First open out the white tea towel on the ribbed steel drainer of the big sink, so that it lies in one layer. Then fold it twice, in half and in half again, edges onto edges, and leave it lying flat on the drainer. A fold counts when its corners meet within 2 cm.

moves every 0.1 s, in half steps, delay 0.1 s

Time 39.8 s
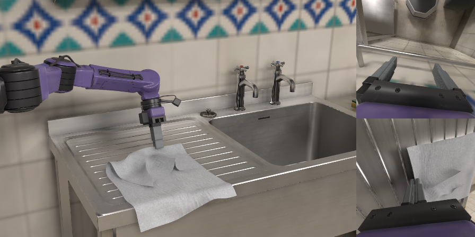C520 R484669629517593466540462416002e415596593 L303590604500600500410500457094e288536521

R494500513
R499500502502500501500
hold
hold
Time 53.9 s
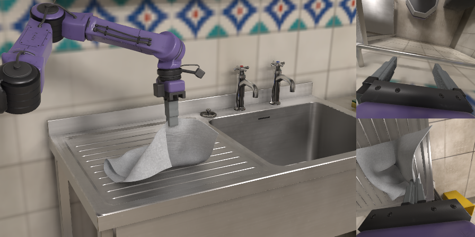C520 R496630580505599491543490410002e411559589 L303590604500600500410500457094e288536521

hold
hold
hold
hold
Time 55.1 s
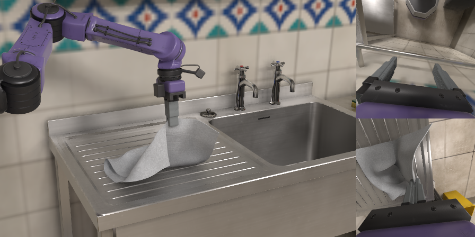C520 R496630580505599491543490410002e411559589 L303590604500600500410500457094e288536521

hold
hold
hold
hold
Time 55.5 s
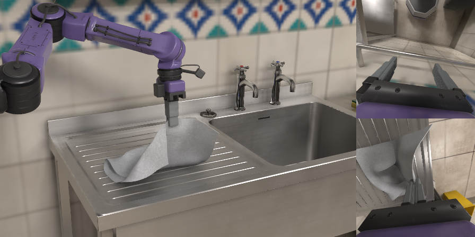C520 R496630580505599491543490410002e411559589 L303590604500600500410500457094e288536521

hold
hold
hold
R497484505486500492500
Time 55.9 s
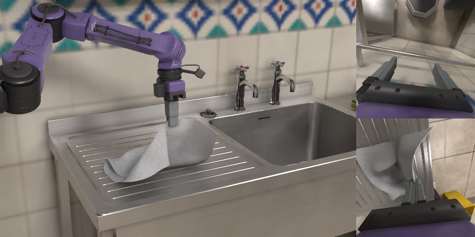C520 R496630580505599491543490410002e411559589 L303590604500600500410500457094e288536521

R495470511474500484500
R494458517464498478500
R492454516461498476500
R494452513461498476500
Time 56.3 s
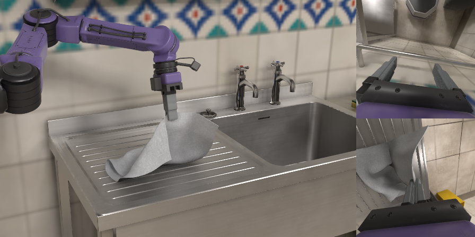C520 R496625582514596477542473413002e406563590 L303590604500600500410500457094e288536521

R498452508461498476500
R502450504466498479500
R506448499471498482500e485538505
R510434487486498489500e496518502
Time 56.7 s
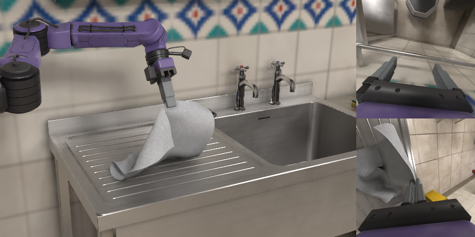C520 R495617584527586457537449422002e399570592 L303590604500600500410500457094e288536521

R517420476501498494500e506490499
R527406460511496497500
R533402447515496498500
R537400440515496498500e532446489
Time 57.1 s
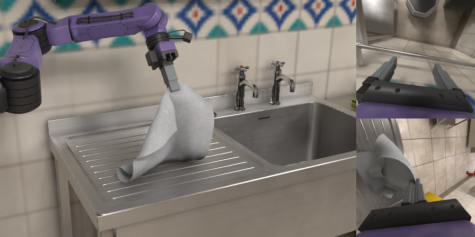C520 R500601579531585458537448423002e400567591 L303590604500600500410500457094e288536521

R536400438515496498500e538448488
R538400439515496498500e541444483
R540406435515494498500
R545418427515494498500
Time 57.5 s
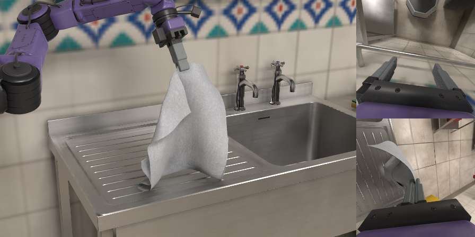C520 R505585569533588466538455419002e405559589 L303590604500600500410500457094e288536521

R550430416517496496500
R554444404515496495500
R556454401515496495500
R557460399515496495500
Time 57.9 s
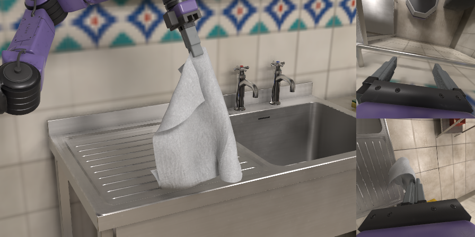C520 R514573554535591476540462416002e413547583 L303590604500600500410500457094e288536521

R557462399515496495500
R556462398515498495500
R556460398515496495500
R554462402513496494500
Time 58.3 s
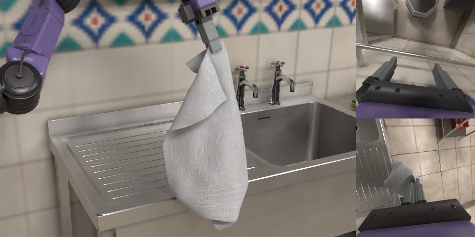C520 R525566535538592487541471414002e427534570 L303590604500600500410500457094e288536521

R552464408513496494500
R542472425510498495500
R531478446508500495500
R515488472504500498500
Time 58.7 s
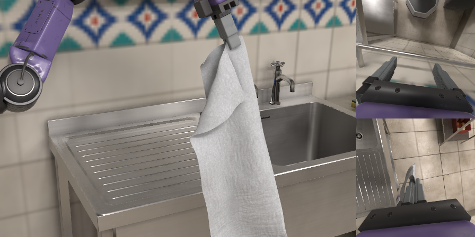C520 R533561522540591494542475413002e435529560 L303590603500600500410500457094e288536521

hold
R500498500
hold
hold
